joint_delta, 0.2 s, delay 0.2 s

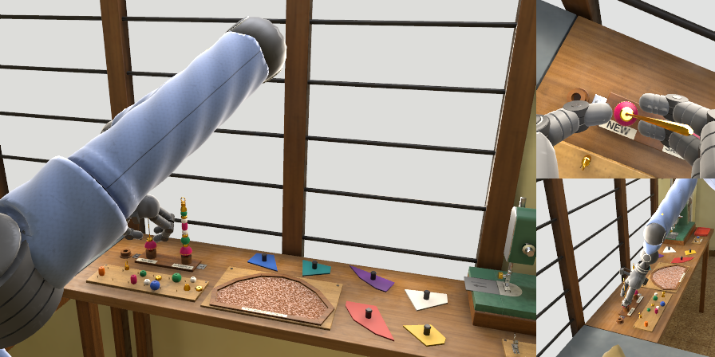R joints 119 23 -127 117 -52 -14 -108, 787 -49 869, 46 7 -89, 28 -96 7, 29, tips 0 -26 159, 15 24 160, -15 26 161. Torso joints 571. Camera -345 -691 1493, 91 24 -33, 25 -97 1

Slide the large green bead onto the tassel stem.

R505505501515496496508501t500500500i500501500
